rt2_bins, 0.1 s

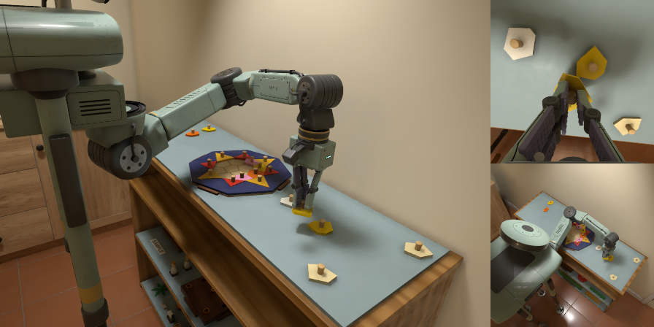R 551 -292 85, 0 -1 -100, 18 -98 1, 11. Base. Camera 71 -745 457, 52 75 -41, 84 -55 5

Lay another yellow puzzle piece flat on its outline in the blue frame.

0 127 143 128 128 128 100 255 128 128 128
